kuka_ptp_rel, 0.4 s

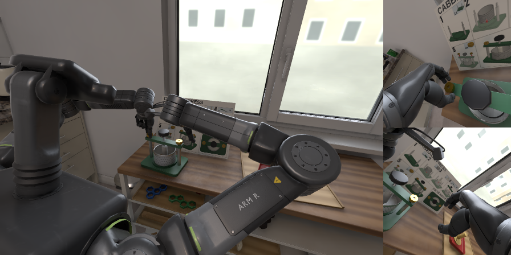R joints 136 44 -88 125 63 -89 71, 530 -141 236, 37 -12 -92, 93 11 35, 50, tips 15 14 124, 24 79 126, 6 80 125, -10 40 66, -21 39 59. L joints 130 23 -96 94 76 -103 105, 586 110 154, 0 1 -100, -77 -64 -1, 35, tips 16 -22 124, 24 -72 125, 6 -72 125, -10 -40 66, -21 -39 59. Torso joints 114. Base. Camera -25 -341 539, 84 33 -43, 38 -93 3

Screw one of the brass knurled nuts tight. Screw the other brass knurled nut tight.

R: PTP_REL {A1 1.67, A2 2.91, A3 -0.67, A4 2.79, A5 -0.88, A6 1.54, A7 -1.65}
R: GRIP(50.6)
L: PTP_REL {A1 0.18, A2 -0.01, A3 0.11, A4 -0.03, A5 0.07, A6 -0.13, A7 -0.06}
SET_torso({t1 -1.0})
